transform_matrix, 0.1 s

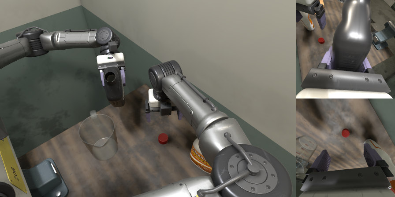R 500 -81 165, 0 0 -100, 81 -59 0, 92. L 437 116 208, -42 -76 -50, -87 49 0, 57. Camera 219 -380 708, 39 54 -75, 78 -63 -4
right matrix: 0.589 0.808 -0.001 0.500 0.808 -0.589 0.000 -0.081 0.000 -0.001 -1.000 0.165; gripper: 0.092
left matrix: -0.244 -0.874 -0.420 0.437 -0.440 0.486 -0.756 0.116 0.864 0.001 -0.503 0.208; gripper: 0.057

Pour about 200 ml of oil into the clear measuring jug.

right matrix: 0.589 0.808 0.000 0.501 0.808 -0.589 0.000 -0.081 0.000 0.000 -1.000 0.165
left matrix: -0.347 -0.818 -0.458 0.426 -0.485 0.575 -0.659 0.124 0.803 -0.006 -0.596 0.215; gripper: 0.048
